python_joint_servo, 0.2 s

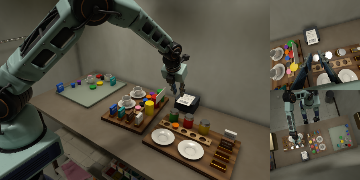R joints 52 43 32 90 -13 26 -23, 639 -276 984, 49 0 -87, 1 -100 1, 26. Torso joints 386. Base. Camera -110 -559 1424, 71 52 -49, 58 -81 -1
arm.servo_j([0.912, 0.748, 0.560, 1.573, -0.236, 0.459, -0.393])
arm.gripper.move(0.026)
torso.move(0.386)
base.move(0.000, 0.000, 0.000)

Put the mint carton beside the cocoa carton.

arm.servo_j([0.807, 0.707, 0.521, 1.631, -0.233, 0.406, -0.303])
